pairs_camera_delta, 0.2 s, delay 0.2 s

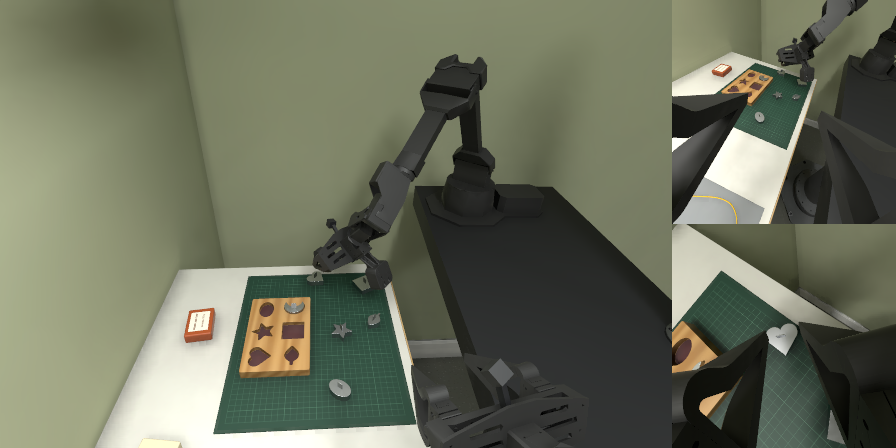R -31 84 846, -52 45 73, 60 -42 68, 30. L 116 156 406, -33 -17 93, 94 -8 32, 66. Camera 574, 0 -85 -53

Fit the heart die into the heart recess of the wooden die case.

R: position x=-4 y=+10 z=+3 rotation rx=+0.0 ry=+0.1 rz=-0.1 grip=-5 | L: position x=+0 y=+0 z=+0 rotation rx=-0.1 ry=+0.0 rz=+0.0
